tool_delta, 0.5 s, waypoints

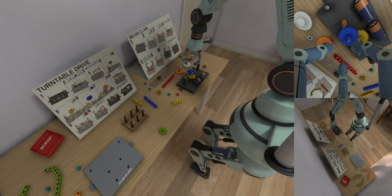R 236 510 712, -1 100 1, -34 1 -94, 42, tips 0 -29 146, 25 14 146, -25 15 146. Base. Camera 1355, -5 76 65, 100 6 0

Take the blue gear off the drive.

R514508551500501492501t500500500i501501500m499500500 B500500500
